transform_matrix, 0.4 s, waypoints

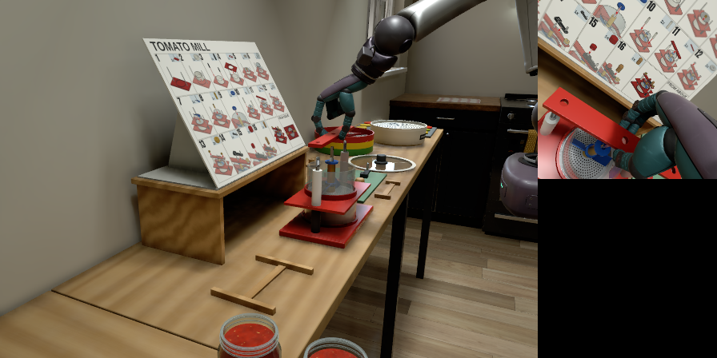R 507 189 216, 0 0 -100, 100 -1 0, 25, tips 15 28 124, 24 68 125, 6 68 125, -10 42 56, -22 42 51. Base. Camera 195 1102 395, 44 -85 -29, -89 -46 0
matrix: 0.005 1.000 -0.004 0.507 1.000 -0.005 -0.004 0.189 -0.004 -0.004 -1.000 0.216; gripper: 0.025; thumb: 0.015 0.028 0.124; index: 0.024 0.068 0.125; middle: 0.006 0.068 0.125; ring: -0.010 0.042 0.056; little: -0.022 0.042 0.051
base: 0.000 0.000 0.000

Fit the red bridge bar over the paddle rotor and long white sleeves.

matrix: -0.010 1.000 0.004 0.507 1.000 0.010 0.001 0.192 0.001 0.004 -1.000 0.213; gripper: 0.010; thumb: 0.016 0.044 0.119; index: 0.023 0.059 0.123; middle: 0.006 0.060 0.122; little: -0.021 0.042 0.051
base: 0.000 0.001 0.000
